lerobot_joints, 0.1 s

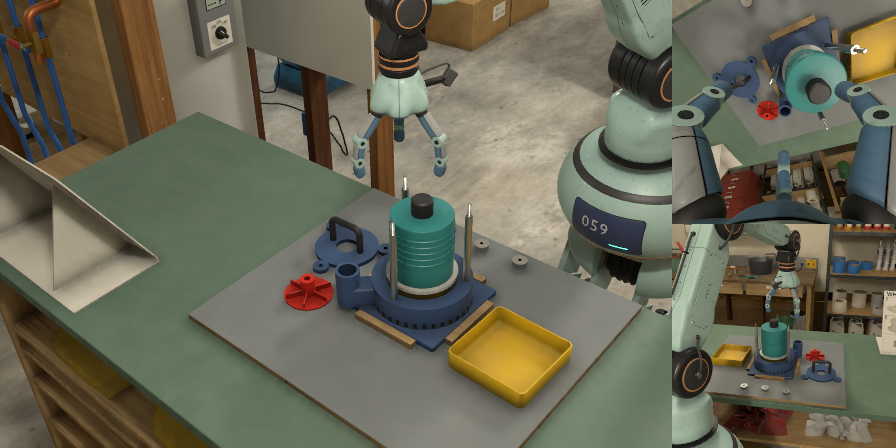R joints 21 19 86 2 69 -61, 479 -186 1137, 0 -1 -100, 78 63 -1, 124, tips 0 -70 147, 60 35 146, -61 35 147. Torso joints 302. Camera 1331 507 1802, -58 -57 -58, -67 74 -6
{"j1.pos": 21.5, "j2.pos": 19.3, "j3.pos": 85.7, "j4.pos": 1.8, "j5.pos": 69.4, "j6.pos": -61.1, "grip.pos": 87, "thumb_x.pos": 0.0, "thumb_y.pos": -70.0, "thumb_z.pos": 147.0, "index_x.pos": 60.0, "index_y.pos": 34.8, "index_z.pos": 146.4, "middle_x.pos": -60.6, "middle_y.pos": 34.9, "middle_z.pos": 146.5, "t1.pos": 302.2}

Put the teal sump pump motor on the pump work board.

{"j1.pos": 16.8, "j2.pos": 18.9, "j3.pos": 88.9, "j4.pos": 1.8, "j5.pos": 66.3, "j6.pos": -52.6, "grip.pos": 87, "thumb_x.pos": 0.0, "thumb_y.pos": -70.2, "thumb_z.pos": 146.9, "index_x.pos": 60.4, "index_y.pos": 34.9, "index_z.pos": 146.3, "middle_x.pos": -60.6, "middle_y.pos": 34.7, "middle_z.pos": 146.9, "t1.pos": 302.2}
